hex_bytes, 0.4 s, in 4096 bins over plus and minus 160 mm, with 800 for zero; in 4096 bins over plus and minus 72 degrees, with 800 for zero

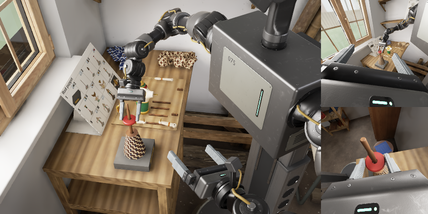R -173 947 931, -11 64 -76, -99 0 15, 56. L 47 637 496, -50 7 86, 81 39 44, 110. Base. Camera 1941, -3 69 72, 100 5 0

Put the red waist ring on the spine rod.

5F27FE9B07FF7F87FA948800800800800800800000800800800
